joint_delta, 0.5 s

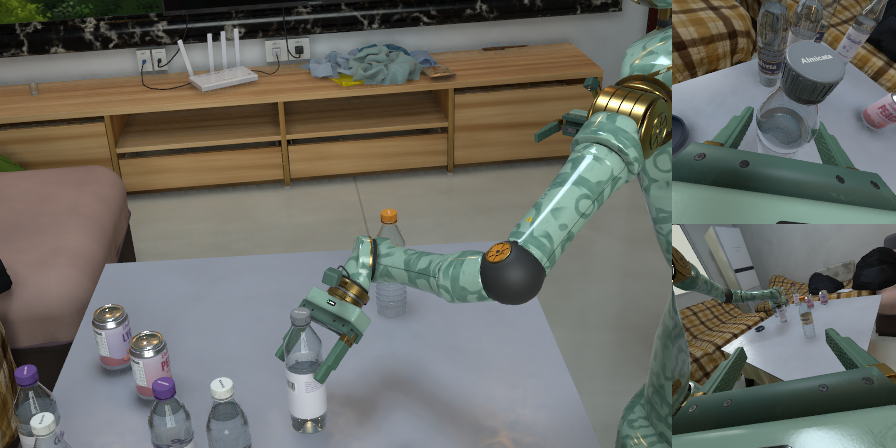R joints 19 40 -8 126 -84 65 -85, 467 -110 268, 14 99 -7, 99 -14 -7, 110. L joints 31 64 -18 92 41 -105 -43, 517 666 137, 7 82 -57, 100 -8 0, 82. Torso joints 28. Camera -310 1484 991, 59 -66 -46, -76 -65 -5

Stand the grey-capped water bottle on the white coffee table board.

L499502493488488526492476
